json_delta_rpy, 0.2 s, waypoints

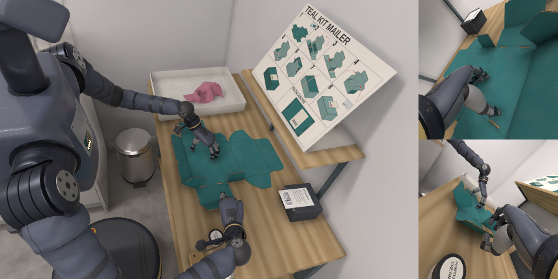R 504 -140 80, 20 50 -84, 11 84 53, 12, tips 17 28 106, 18 66 107, 6 44 74, -10 40 66, -22 39 59. L 511 163 16, -3 -5 -100, -77 64 -1, 82, tips 15 3 124, 21 -93 125, 4 -94 123, -12 -95 122, -28 -94 107. Base. Camera 258 -550 920, 24 64 -73, 96 -27 9

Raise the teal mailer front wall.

{"right": {"position": {"x": 2.8, "y": 16.8, "z": -21.0}, "rotation": {"roll": 0.4, "pitch": 0.2, "yaw": 0.2}, "grip": 0.13, "thumb": {"thumb_x": 0.0, "thumb_y": -0.4, "thumb_z": 0.0}, "index": {"index_x": 0.0, "index_y": 0.4, "index_z": 0.1}, "middle": {"middle_x": 0.0, "middle_y": 0.1, "middle_z": 0.5}, "ring": {"ring_x": -0.5, "ring_y": 0.0, "ring_z": 0.2}, "little": {"little_x": 0.6, "little_y": 0.0, "little_z": 0.2}}, "left": {"position": {"x": -5.2, "y": 3.5, "z": -22.2}, "rotation": {"roll": 0.2, "pitch": 1.9, "yaw": -0.3}, "grip": 0.70, "thumb": {"thumb_x": 0.0, "thumb_y": -5.5, "thumb_z": 0.5}, "index": {"index_x": 0.0, "index_y": -0.1, "index_z": 0.0}, "middle": {"middle_x": 0.1, "middle_y": 0.4, "middle_z": 2.1}, "ring": {"ring_x": 0.0, "ring_y": 0.1, "ring_z": 0.0}, "little": {"little_x": -0.3, "little_y": -1.6, "little_z": -0.2}}}
